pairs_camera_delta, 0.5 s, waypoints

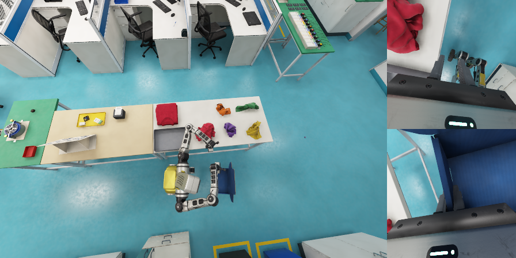R 295 434 1468, 47 33 82, -6 94 -34, 9. L 169 215 1502, -4 34 94, 16 93 -33, 32. Base. Camera 1682, 4 -34 -94

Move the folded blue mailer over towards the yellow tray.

R: position x=+1 y=-1 z=+0 rotation rx=+0.0 ry=-0.3 rz=-0.4 grip=-2 | L: position x=+1 y=+0 z=+0 rotation rx=+0.2 ry=+0.1 rz=+0.1 | base forward=+166 left=-1 turn_left=-0.9
